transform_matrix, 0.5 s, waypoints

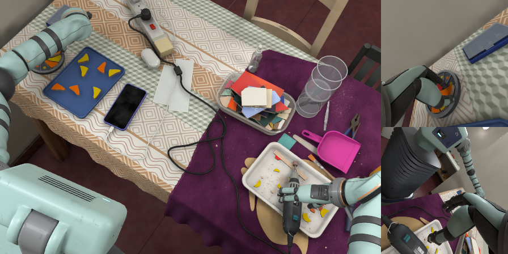R 550 -275 171, 1 12 -99, -45 89 11, 61, tips 12 3 105, 18 76 105, 3 76 105. L 533 583 24, 0 1 -100, 45 -90 -1, 8, tips 13 -25 104, 13 -56 105, 5 -36 57. Base. Camera 126 -202 1155, 38 23 -90, 63 -77 7
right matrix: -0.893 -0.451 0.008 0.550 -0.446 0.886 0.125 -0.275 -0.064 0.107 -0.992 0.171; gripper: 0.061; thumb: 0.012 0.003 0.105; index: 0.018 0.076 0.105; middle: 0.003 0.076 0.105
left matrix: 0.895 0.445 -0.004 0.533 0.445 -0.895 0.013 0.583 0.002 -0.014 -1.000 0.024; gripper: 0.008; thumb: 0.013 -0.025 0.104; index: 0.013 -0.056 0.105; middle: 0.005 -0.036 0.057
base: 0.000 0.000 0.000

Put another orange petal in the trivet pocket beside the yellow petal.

right matrix: -0.893 -0.451 0.008 0.550 -0.446 0.886 0.126 -0.275 -0.064 0.108 -0.992 0.171; thumb: 0.012 0.002 0.105; index: 0.018 0.077 0.105; middle: 0.004 0.076 0.105
left matrix: 0.895 0.445 -0.006 0.533 0.445 -0.895 0.022 0.584 0.005 -0.022 -1.000 0.023; gripper: 0.009; thumb: 0.013 -0.024 0.104; index: 0.013 -0.057 0.105
